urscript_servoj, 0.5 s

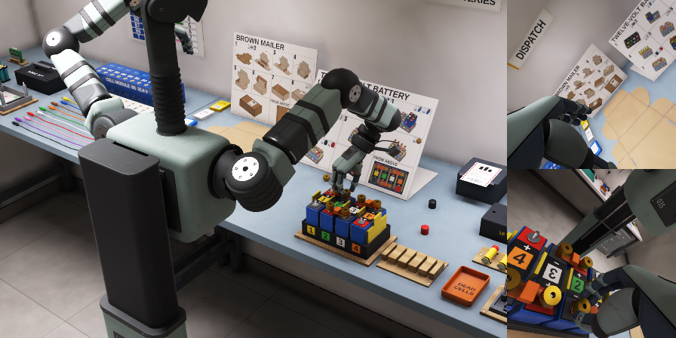R joints 120 7 -5 75 -50 -75 -116, 463 -197 126, 0 0 -100, -89 45 0, 16, tips 13 25 104, 20 54 105, 5 55 105, -9 34 55. L joints 170 60 50 103 84 -19 -53, 435 359 400, 0 0 -100, -100 0 0, 81, tips 13 10 103, 18 -89 104, 3 -89 105, -11 -90 102. Torso joints 740. Base. Camera -854 -1016 1087, 66 57 -50, 63 -78 -6
servoj([2.0977, 0.1253, -0.0816, 1.3102, -0.8732, -1.3175, -2.0316]) # right
rq_move(203) # right
set_thumb([0.013, 0.025, 0.104]) # right
set_index([0.020, 0.054, 0.105]) # right
set_middle([0.005, 0.055, 0.105]) # right
set_ring([-0.009, 0.034, 0.055]) # right
servoj([2.9655, 1.0446, 0.8786, 1.7970, 1.4731, -0.3363, -0.9281]) # left
rq_move(0) # left
set_thumb([0.013, 0.010, 0.103]) # left
set_index([0.018, -0.089, 0.104]) # left
set_middle([0.003, -0.089, 0.105]) # left
set_ring([-0.011, -0.090, 0.102]) # left
set_torso([0.740])
set_base([0.000, 0.000, 0.0000])

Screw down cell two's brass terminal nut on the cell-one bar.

servoj([2.3563, 0.3492, -0.1014, 1.7949, -0.5685, -0.6161, -1.5220]) # right
rq_move(255) # right
set_thumb([0.015, 0.045, 0.097]) # right
set_index([0.018, 0.043, 0.102]) # right
set_middle([0.004, 0.041, 0.101]) # right
set_ring([-0.009, 0.034, 0.051]) # right
servoj([2.9664, 1.0400, 0.8786, 1.7895, 1.4749, -0.3397, -0.9321]) # left
set_torso([0.738])
set_base([0.000, 0.000, -0.0001])
